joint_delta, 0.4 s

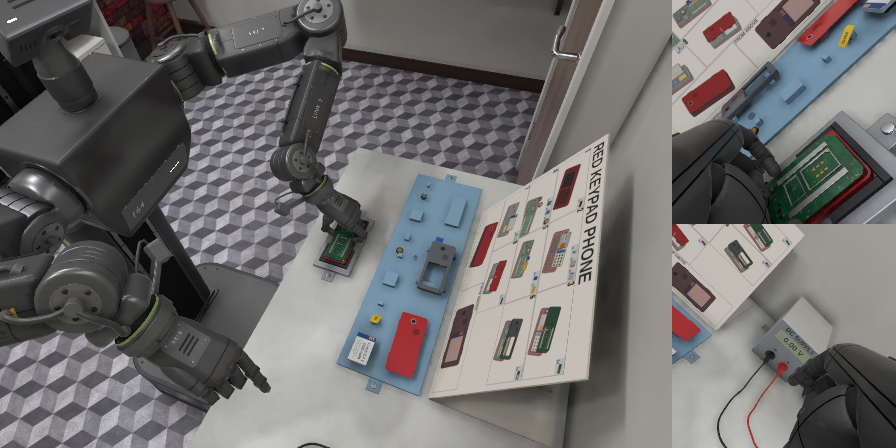R joints -13 122 26 120 95 -56 49, 474 -287 239, 0 0 -100, 100 0 0, 61, tips 13 -11 103, 13 89 104, 5 37 63, -9 34 56, -18 33 50. L joints 104 36 -121 126 45 -68 103, 466 93 18, 0 0 -100, -100 3 0, 24, tips 13 -14 90, 13 -64 92, 5 -36 58, -8 -35 51, -18 -34 46. Torso joints 611. Camera 702 -399 760, -28 55 -78, 93 37 -7

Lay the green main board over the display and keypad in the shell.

R500500500500500500500501t500500500i500500500m500500500r500500500l500500500 L495500499499494501503497t500499500i500502500m500500500r500500500l500500500
